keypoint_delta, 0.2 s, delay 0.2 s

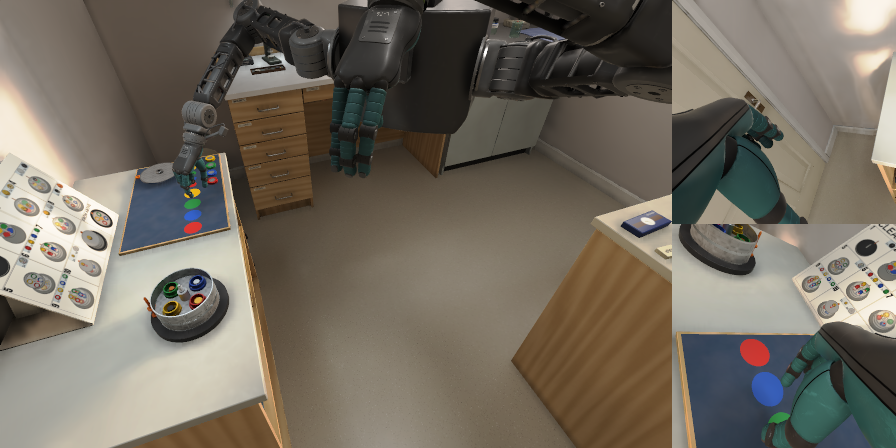R -454 599 853, -1 100 -2, -44 -2 -90, 27, tips 15 18 124, 15 76 126, 6 43 75, -10 40 67. L 23 200 378, 0 100 0, 42 0 91, 96, tips 15 12 123, 21 -106 124, 4 -106 125, -13 -107 122. Base. Camera 1537, -3 67 75, 100 4 0

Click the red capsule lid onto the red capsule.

R487509596507499503493500501t500500501m500500499r500499499 L500499500 B500500500
